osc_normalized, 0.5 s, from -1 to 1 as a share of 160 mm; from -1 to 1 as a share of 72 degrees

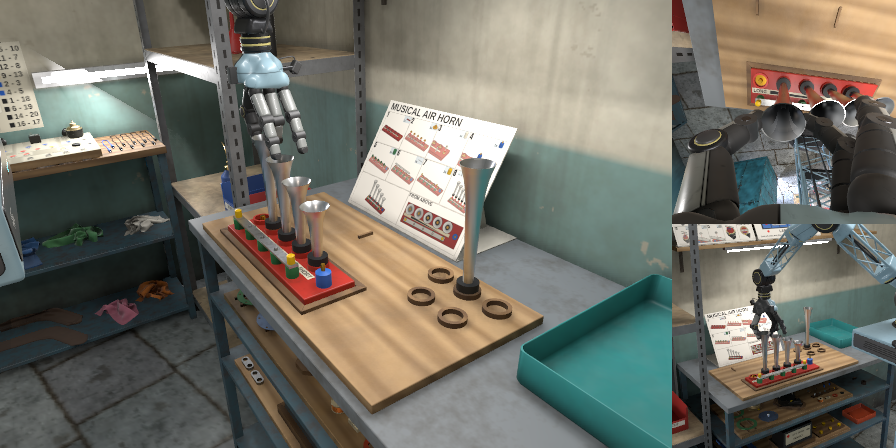R 628 354 258, -1 0 -100, 5 -100 0, 42, tips 0 -35 176, 30 100 175, 0 30 178, -30 98 175. Base. Camera 210 -593 523, 48 77 -42, 84 -54 -4

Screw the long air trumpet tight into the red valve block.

[-0.010, 0.007, -0.001, -0.004, -0.001, -0.708, 0.64, 0.000, 0.000, 0.000, 0.000, 0.000, 0.000, 0.000, 0.000, 0.000, 0.000, 0.000, 0.000, 0.000, 0.000, 0.000]
